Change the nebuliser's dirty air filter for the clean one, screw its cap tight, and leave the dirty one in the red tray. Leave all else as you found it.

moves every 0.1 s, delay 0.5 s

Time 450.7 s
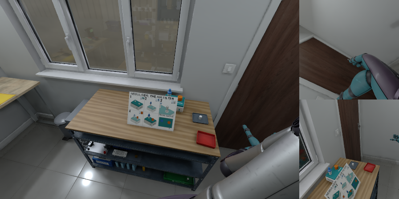C540 R620623339540489591592503460096t515488623i521606624m504606625r487607622l472604602e570547281

hold
R500500499 B504500497
B514501489
B528502478
B542502468
B553502460
B560501454
B563501450
B563501450
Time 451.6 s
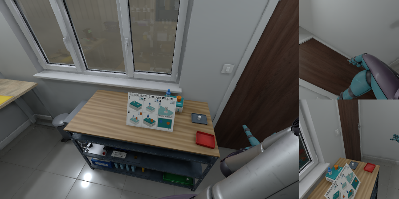C539 R620623339540489591592503460096t515488623i521606624m504606625r487607622l472604602e569547281

B560502453
R500499499 B554501458
B544501465
B532501474
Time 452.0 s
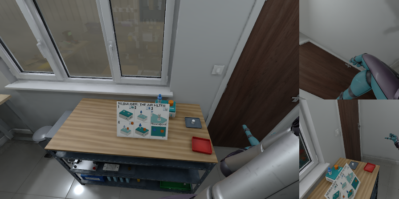C540 R620623339540489591592503460096t515488623i521606624m504606625r487607622l472604602e570547278

B518501486
hold
hold
hold
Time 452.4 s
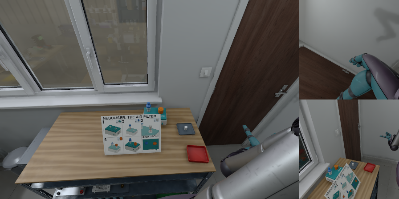C540 R620623339540489591592503460096t515488623i521606624m504606625r487607622l472604602e570547278

hold
hold
hold
hold
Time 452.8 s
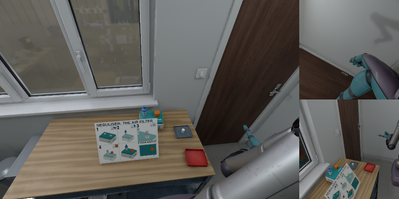C540 R620623338540489591592503460096t515488623i521606624m504606625r487607622l472604602e569546280

hold
hold
R500503499e500504500
R500511499e500511500
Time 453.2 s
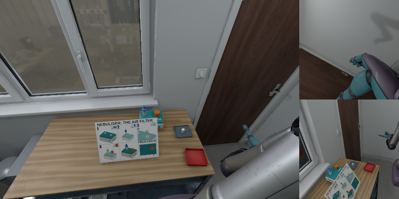C540 R620623339540489591592503460096t515488623i521606624m504606625r487607622l472604602e569547281

R500520500e501521501
R499529500e505528503
R499531500e506531503
R499530499e505530502
R500527499e502528501
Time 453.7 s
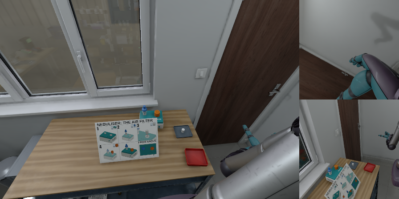C540 R620623339540489591592503460096t515488623i521606624m504606625r487607622l472604602e570546281

R500525499e499526500
R500526499e499526500
R499523500e495524498
R499516500e492518496
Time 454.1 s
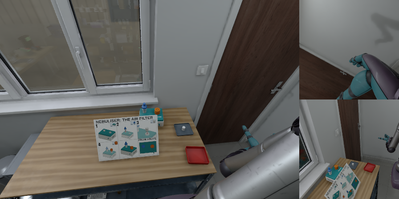C540 R620624339540489591592503460096t515488623i521606624m504606625r487607622l472604602e571548282

Re492509496
hold
hold
R500501499
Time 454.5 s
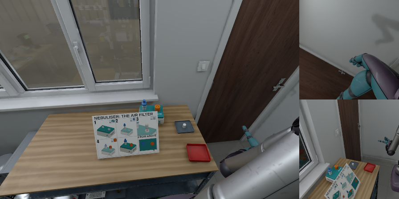C540 R620624339540489591592503460096t515488623i521606624m504606625r487607622l472604602e572547282

hold
hold
hold
Rr500499500
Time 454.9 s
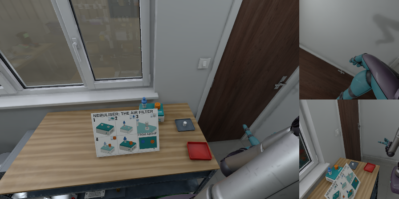C540 R620622339540489591592503460096t515488623i521606624m504606625r487607622l472604602e569546281

Ri501500500m501500500r500482501l500495503
Ri502500500r501452490l503467506
Rm502500500r502437461l507440489
Ri502500500r502455449l507442460
Rr501481460l502469454
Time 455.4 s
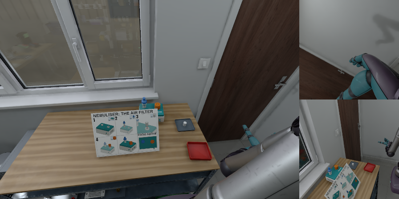C540 R620623339540489591592503460096t515488623i521606624m504606625r487607622l472604602e570547281

Rr501498480l501494468
Rl501501491
R498500501499499501500t500504501i500494501m500495500r501500495l501500496
R485504515491490507500t500512501i500492501m500488500
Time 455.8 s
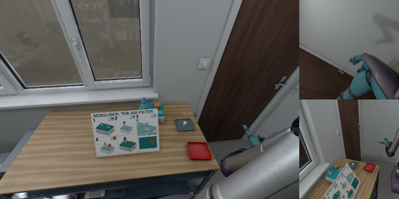C540 R620623339540489591592503460096t515488623i523605624m505606625r489548599l477556602e570547281

R470509532482479514500t500511501i500493501m500488500r500500498
R456512546473470518500t500506500i500495500m500495500
R451515551469467519500i500499500
R449516552467469516500t500507501i500496500m500496500r500500499l500500499
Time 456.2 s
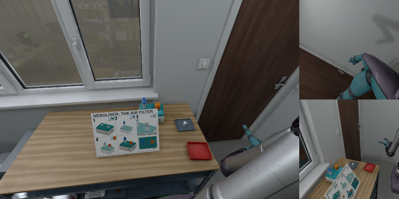C540 R620623339540489591592503460096t515488623i524605624m506606625r490540569l478539562e570547281

R451516551467473513500t500502500m500498500r499500500l500501500
R458513545472480508500t500507500m500497500r500500499l500500499
R466510537478486504500t500498500m500501500r500500501l500500501
R472509530483490502500
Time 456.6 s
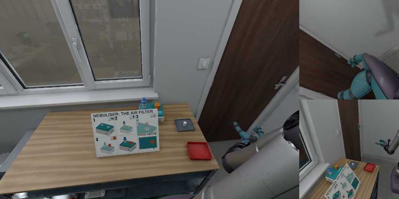C540 R609627351517512598598512482082t515499624i524596626m506595625r490540566l479539560e558541276

R474508527485492501500
R477507523488494501500
R480505519490495500500
R484504515492497500500l500500499
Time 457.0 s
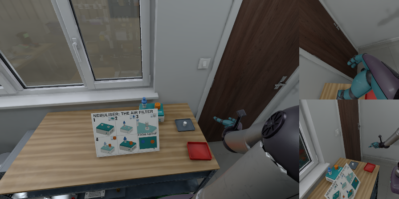C540 R593633367485546588597524504074t515504625i524593626m506593625r490540565l479539559e545537272

R486504513493497499500
R487504513494497499500
R487504514494497499500
R487503513494498499500
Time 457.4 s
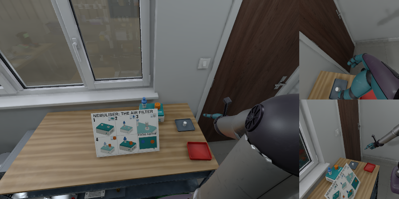C540 R584636376476559577596527508078t515501625i524593626m506594625r490540566l478539560e542537277

R487503514494498499500
R483504517493497498500
R477506523490497497500
R471508529487496496500e452519534
